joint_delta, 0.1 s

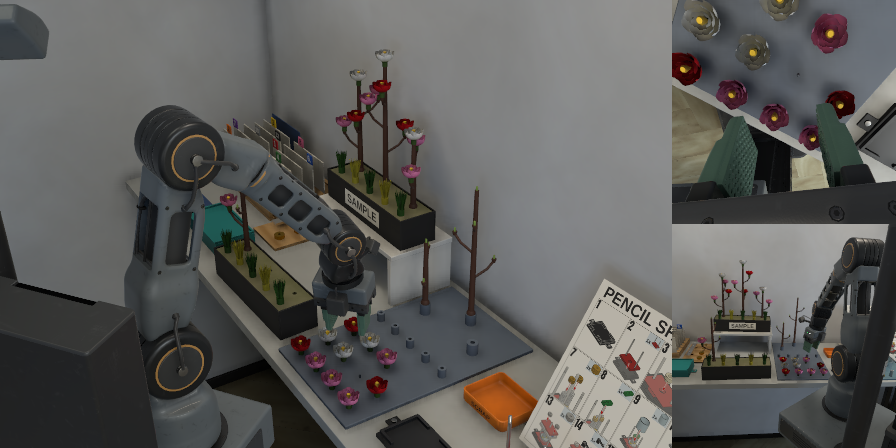R joints 32 5 133 11 34 -45, 362 -163 937, 17 2 -99, 9 -100 0, 49. Torso joints 477. Camera -777 -683 1816, 79 37 -48, 41 -91 -3

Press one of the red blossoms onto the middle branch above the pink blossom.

R570559506534445410500
